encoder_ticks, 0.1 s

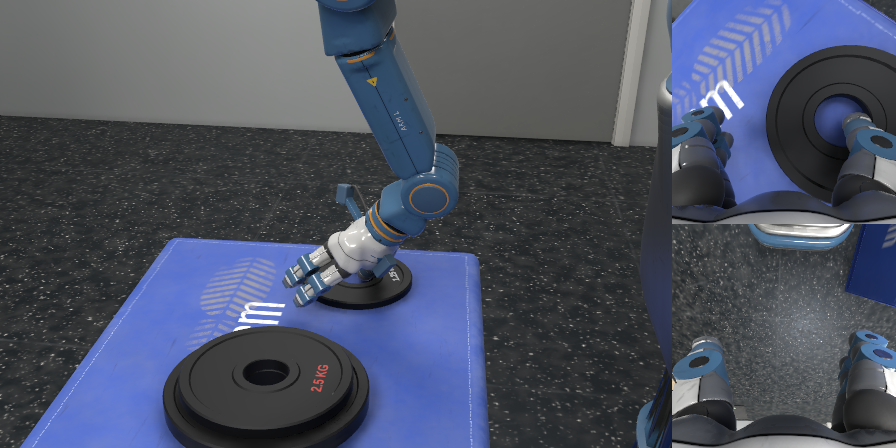R joints -9 50 5 108 -43 35 -39, 447 -56 699, 0 0 -100, 0 100 0, 115, tips 0 -72 116, 15 70 117, -15 70 117. L joints 73 78 17 99 16 -57 43, 288 527 433, 22 58 -78, 80 -57 -19, 110, tips 0 68 115, 15 -65 117, -15 -65 117. Torso joints 28. Camera -691 357 973, 89 15 -42, 17 -99 -1
1941,2616,2101,3273,1557,2447,1604,115,0,-72,116,15,70,117,-15,70,117,2878,2941,2244,3169,2229,1399,2538,110,0,68,115,15,-65,117,-15,-65,117,28

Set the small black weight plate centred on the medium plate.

1941,2617,2101,3272,1558,2448,1603,115,0,-72,116,15,70,117,-15,70,117,2838,2972,2249,3203,2265,1323,2539,114,0,71,114,15,-66,117,-15,-65,117,28
